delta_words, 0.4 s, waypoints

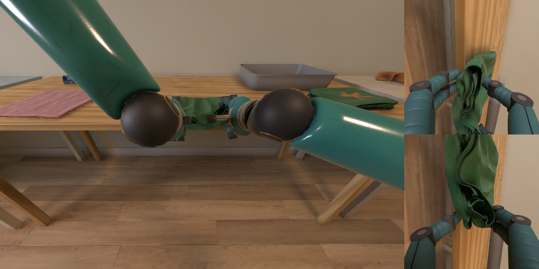R 72 200 383, -17 47 87, -11 -88 45, 30, tips 0 -24 145, 12 22 146, -12 25 146. L -68 202 374, 0 47 88, 0 -88 47, 32, tips 0 24 145, 12 -25 146, -12 -25 146. Base. Head 0 34. Camera 236, 0 57 82, 100 0 0

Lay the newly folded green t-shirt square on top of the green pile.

R down 6 near 2 close 14t500508500i500492500m500494500 L down 5 near 3 close 12t500494500i500506500m500506500 B500500500
